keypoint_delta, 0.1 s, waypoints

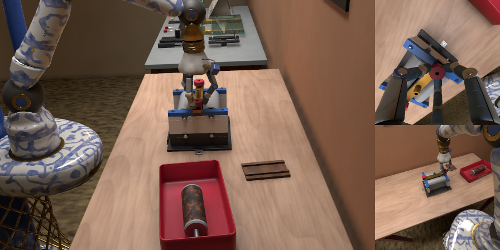R -2 477 1115, 0 100 -1, -99 0 -11, 26, tips 0 -21 145, 18 11 146, -18 11 146. Base. Camera 627, -3 44 90, 100 6 0

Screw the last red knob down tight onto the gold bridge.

R500499500485500499514500502t500525486i470481478m529480478 B501500500
